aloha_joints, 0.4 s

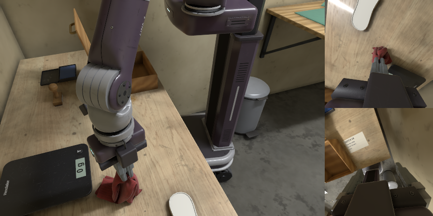R joints 2 5 31 122 0 21 -2, 329 -197 208, 0 0 -100, 0 -100 0, 94. L joints 59 54 20 67 0 40 60, 315 605 102, 0 -1 -100, 87 49 -1, 4. Torso joints 723. Base. Camera 256 887 519, -7 -75 -66, -99 11 -2
[1.023, 0.934, 0.342, 1.177, 0.005, 0.696, 1.051, 0.05, 0.034, 0.094, 0.547, 2.128, -0.002, 0.374, -0.032, 1.00, 0.723, 0.000, 0.000, 0.000]

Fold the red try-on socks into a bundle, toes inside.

[1.070, 0.915, 0.440, 1.273, 0.003, 0.520, 1.005, 0.00, 0.034, 0.094, 0.547, 2.128, -0.002, 0.374, -0.032, 1.00, 0.723, 0.000, 0.000, 0.000]
